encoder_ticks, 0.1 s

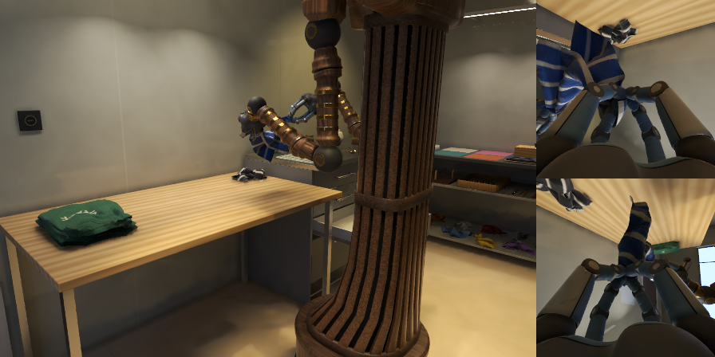R joints 17 1 -1 136 52 -105 -87, 559 -158 1182, 46 65 -60, -33 75 57, 8, tips 0 -13 174, 14 0 174, -1 14 174, -9 -4 172. L joints -7 -11 8 133 35 -68 -77, 611 106 1133, 72 -52 -46, 14 76 -63, 2, tips 0 12 175, 10 0 174, 2 -10 174, -10 3 174. Torso joints 549. Base. Camera -762 1408 1319, 67 -71 -22, -72 -69 0
2242,2055,2040,3596,2636,855,1054,8,0,-13,174,14,0,174,-1,14,174,-9,-4,172,1968,1919,2138,3565,2452,1270,1176,2,0,12,175,10,0,174,2,-10,174,-10,3,174,549,0,0,2048

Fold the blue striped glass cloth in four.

2245,2020,2044,3590,2639,889,1019,0,0,9,159,-20,0,148,0,-18,149,18,0,149,1954,1935,2106,3611,2346,1232,1286,0,0,-10,158,-22,0,147,0,24,146,23,0,146,549,0,0,2048
